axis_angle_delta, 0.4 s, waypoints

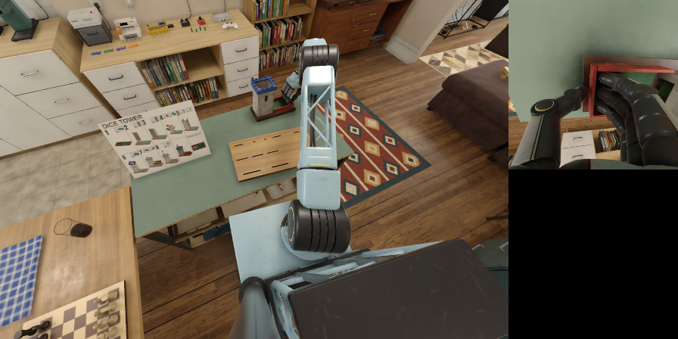R 886 -292 56, -2 16 -99, -14 98 16, 16, tips 0 -21 176, 30 19 178, 0 19 178, -30 19 178. Camera -4 186 844, 48 -12 -87, -25 -97 0

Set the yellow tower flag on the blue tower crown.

position: -1.8 -0.1 3.8; gripper: 3.1; thumb: 0.0 -0.7 0.0; index: 0.0 0.8 0.0; middle: 0.0 0.7 0.0; ring: 0.0 0.7 0.0
